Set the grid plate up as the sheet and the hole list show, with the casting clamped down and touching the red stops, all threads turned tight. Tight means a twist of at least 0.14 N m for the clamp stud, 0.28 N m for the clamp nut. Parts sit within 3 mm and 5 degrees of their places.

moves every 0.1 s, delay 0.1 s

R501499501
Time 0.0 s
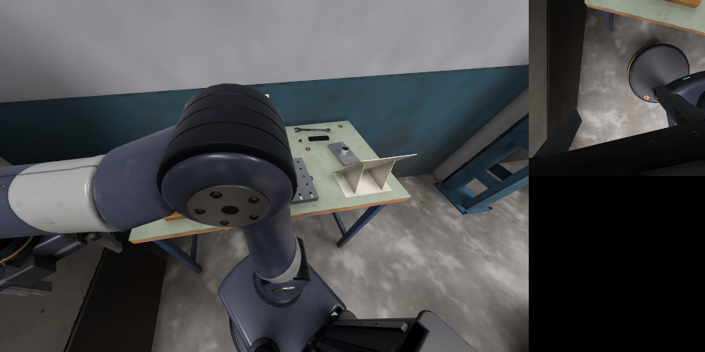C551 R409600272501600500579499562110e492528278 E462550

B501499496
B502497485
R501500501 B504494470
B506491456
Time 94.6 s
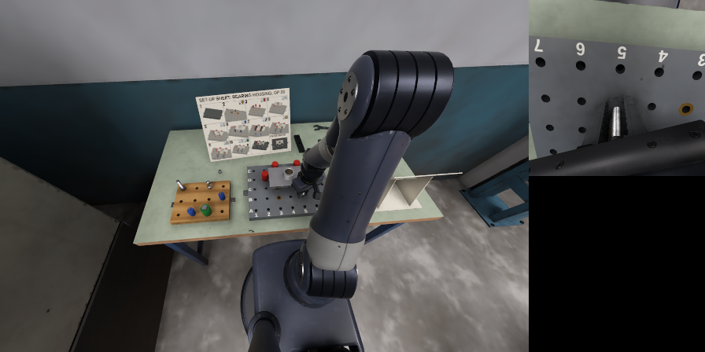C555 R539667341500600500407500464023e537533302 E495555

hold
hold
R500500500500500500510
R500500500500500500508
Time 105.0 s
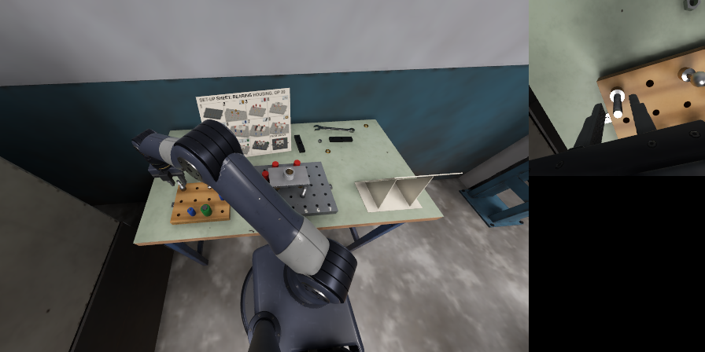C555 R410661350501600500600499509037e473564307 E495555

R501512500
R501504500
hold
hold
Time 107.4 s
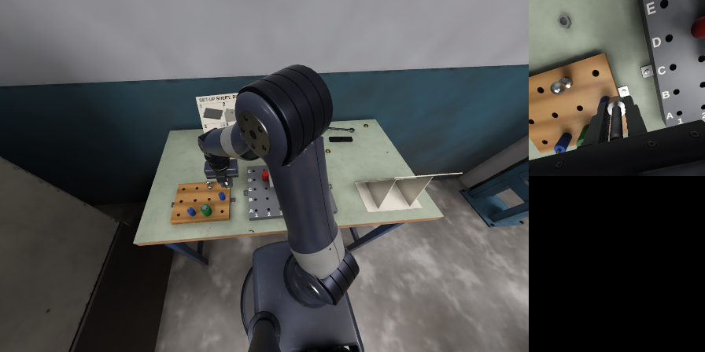C555 R465652344500600500600500508023e505536298 E495555

R552504494
R552504494
R551505494
R552505494
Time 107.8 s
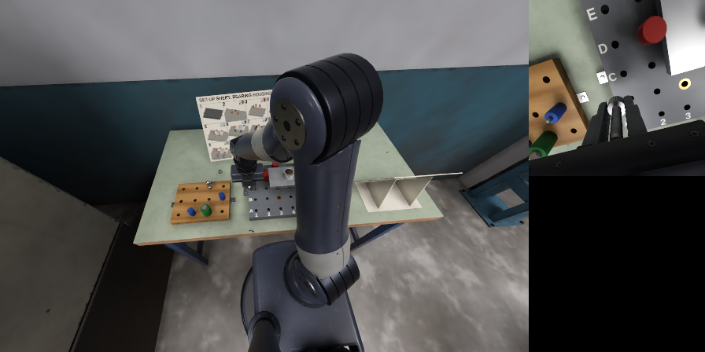C555 R487655341500600500600500508023e515532295 E495555

R552505495
R548506495
R543509495
R530511497
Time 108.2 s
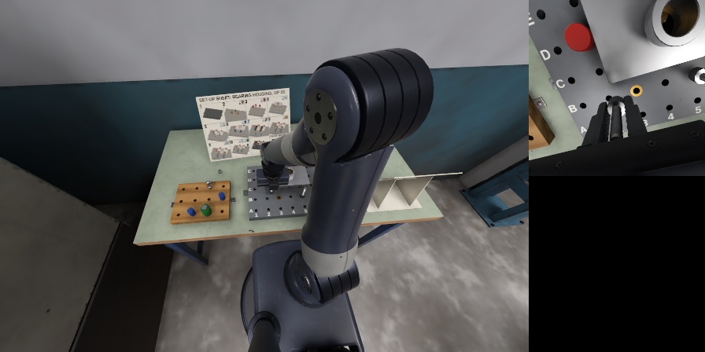C555 R508658339500600500600500508023e524530293 E495555

R516513499
R506510500
hold
hold
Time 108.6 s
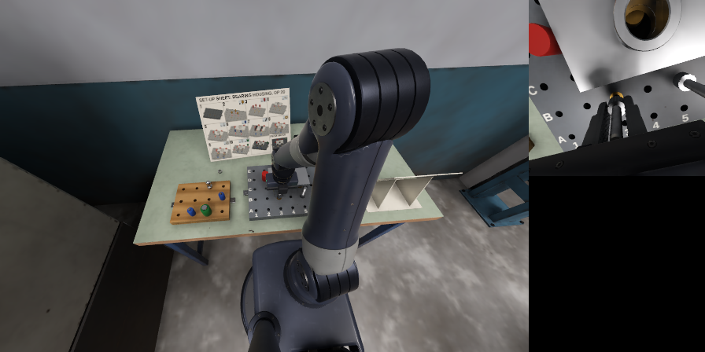C555 R515662338500600500600500508023e526531297 E495555

hold
R500500500
R500501500
R500502499
R500503499
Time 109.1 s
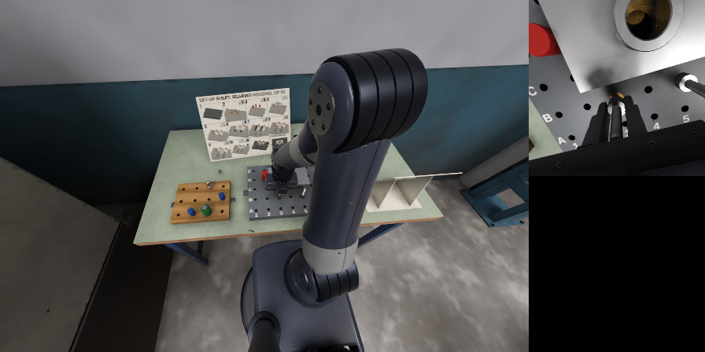C555 R514663339500600500600500508023e526531297 E495555

R501503500
R501504500
R500505500
R500504499
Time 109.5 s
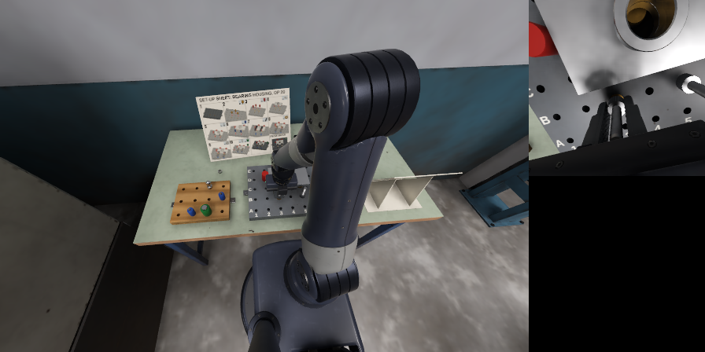C555 R514665338500600500600500508023e525532299 E495555

R501503499
hold
hold
R500501499500521500500
R500501499500543500500
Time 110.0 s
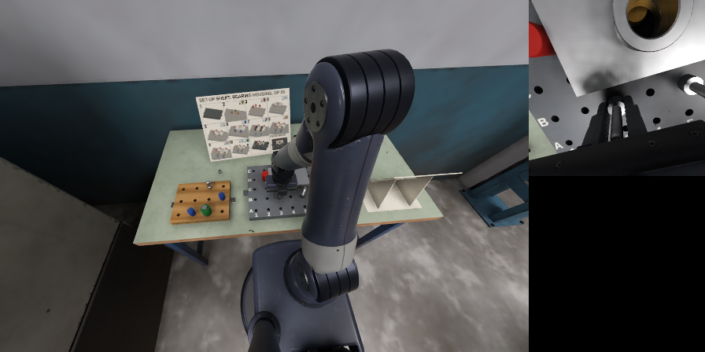C555 R514666339500600500600500508023e525532300 E495555

R500501499500549501500
R500501499500549501500
R500501499500551501500
R500501499500552501500
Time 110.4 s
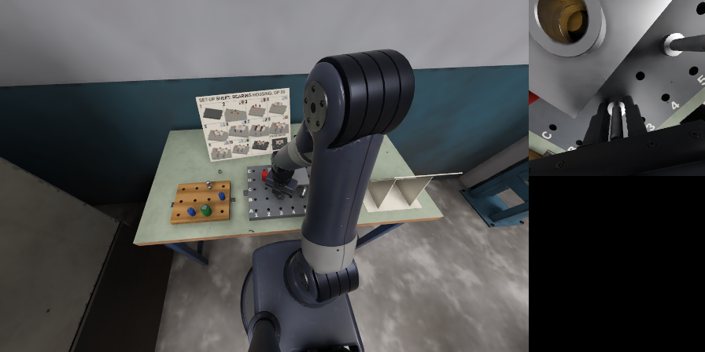C555 R514666338500600500583499444023e525532300 E495555

R500501499500550501500
R500501499500550501500
R500501499500551501500
R500501499500551500500
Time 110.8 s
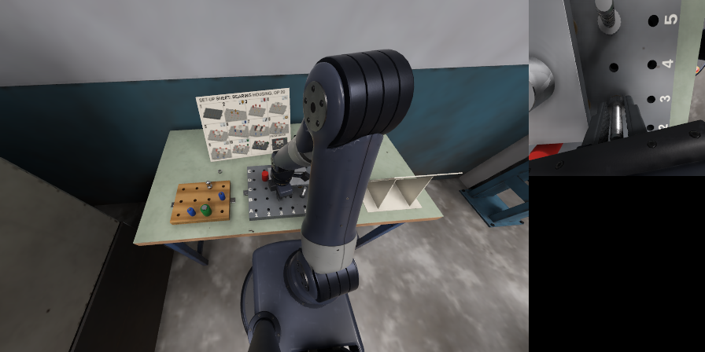C555 R514666339500600499521499402023e525532300 E495555

R500501499500552500500
R500501499500551501500
R500501499500550500500
R500501499500547500500
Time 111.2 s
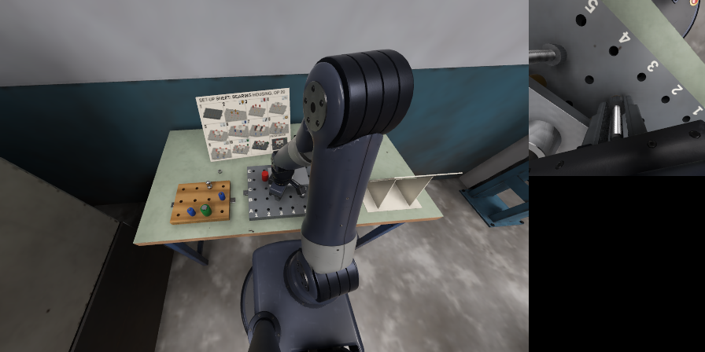C555 R514666339500600499448499415023e525532300 E495555

R500501499500529500500
R500501499500511500500
hold
hold
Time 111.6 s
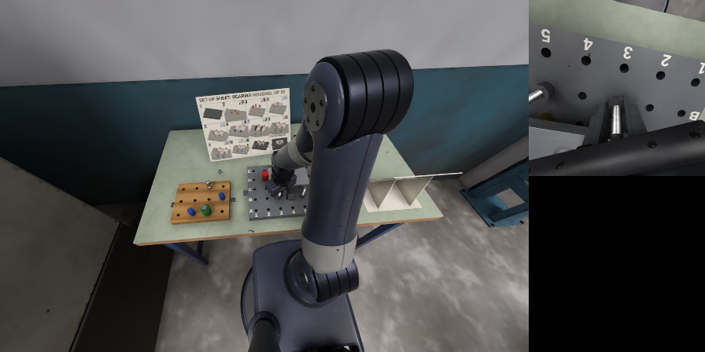C555 R514666339500600499416500446023e525532300 E495555

R500499500
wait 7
R500500500500500500510
R500500500500500500508
hold
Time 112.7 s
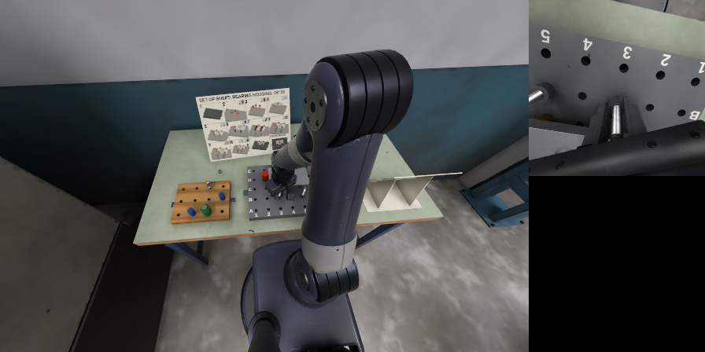C555 R514666339500600499416500446027e525532300 E495555

hold
R501500499500495500500
R501500499500474500500
R501500499500453500500
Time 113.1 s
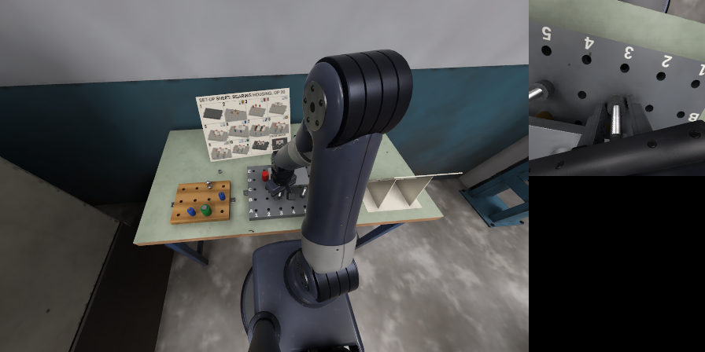C555 R514666339500600499420500440031e525532300 E495555

R500500499500444500500
R500500499500444500500
R501500499500443501500
R501500500500443501500
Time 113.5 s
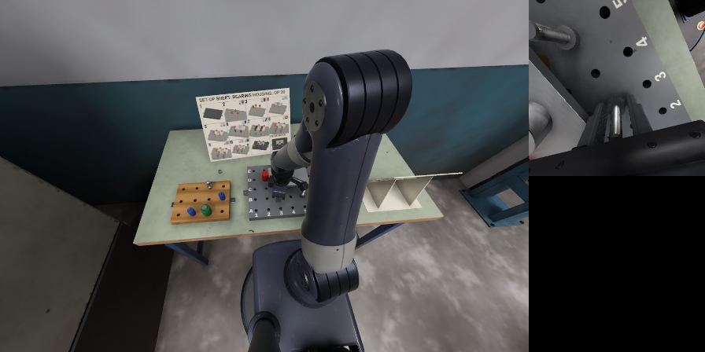C555 R514666338500600499491499400031e525532300 E495555

R501500500500443500500
R500500500500443500500
R500499500500444500500
R500499500500444500500
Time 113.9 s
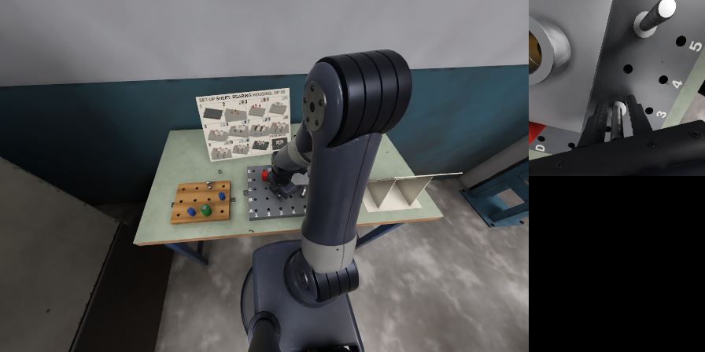C555 R514666339500600499570499428031e525532301 E495555

R501500499500443500500
R501500499500442500500
R501500500500443500500
R500499500500444500500
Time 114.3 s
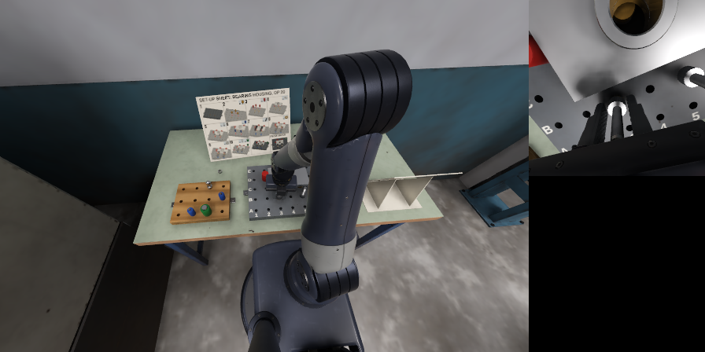C555 R514666338500600499600500507031e525532301 E495555

R500499500500442500500
R500500500500443500500
R501500500500443500500
R501500500500443500500
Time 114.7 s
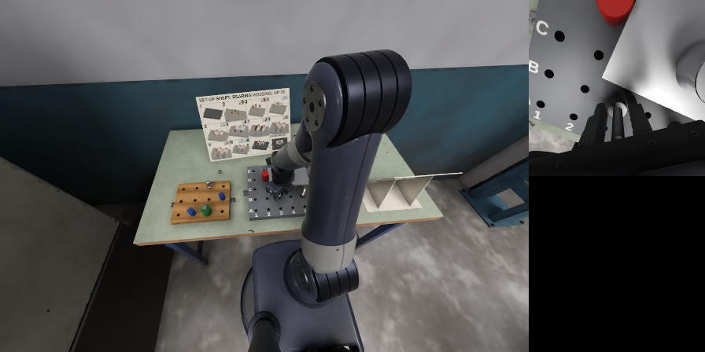C555 R514666339500600499560500580031e525532301 E495555

R501500499500443500500
R500500499500442500500
R500499500500442500500
R500499500500444500500
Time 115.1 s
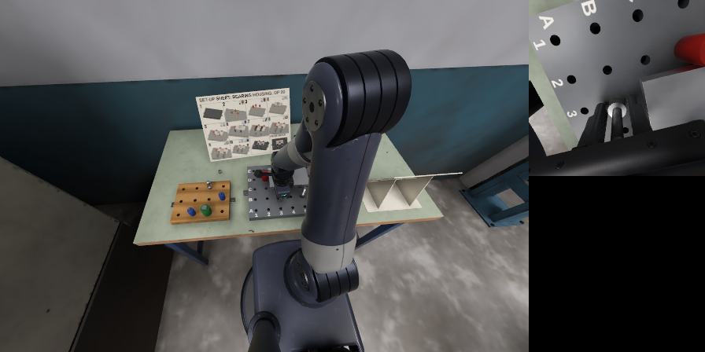C555 R514666339500600499477501597031e525532301 E495555

R501500500500443500500
R501500500500444500500
R501500500500443500500
R500499500500448500500
